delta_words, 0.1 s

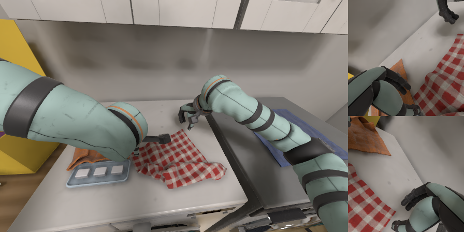R 59 311 333, 0 100 0, -52 0 85, 32, tips 12 17 105, 18 62 105, 3 61 105. L -107 311 220, 0 100 0, 38 0 -92, 32, tips 12 -17 105, 18 -61 105, 3 -61 105. Base. Head -8 22. Camera 474, 3 63 77, 100 -4 0

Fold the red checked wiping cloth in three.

R down 1 open 1t500500500m500500500 L right 0 open 1t501501500i500499500m500499500 B500500500
